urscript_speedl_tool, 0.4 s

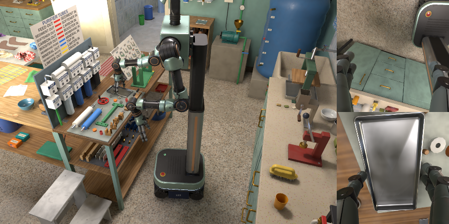R -422 1241 1895, 0 100 0, -45 0 -89, 99, tips 0 -57 151, 12 60 151, -12 60 151. L -156 1216 1303, 35 92 -19, 12 16 98, 126, tips 0 75 145, 12 -74 147, -12 -74 147. Base. Camera 1293, -1 62 78, 100 1 0

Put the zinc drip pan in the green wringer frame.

speedl(in_tool([0.000, 0.000, 0.045, 0.00, 0.00, 0.00]), a=5) # right
rq_move(0) # right
set_thumb([0.000, -0.052, -0.019]) # right
set_index([0.000, 0.034, -0.012]) # right
set_middle([0.000, 0.034, -0.012]) # right
speedl(in_tool([0.000, 0.000, 0.000, 0.00, 0.00, 0.00]), a=5) # left
rq_move(0) # left
set_thumb([0.000, 0.000, 0.000]) # left
set_index([0.000, 0.000, 0.000]) # left
set_middle([0.000, 0.000, 0.000]) # left
set_base([0.000, 0.000, 0.000])
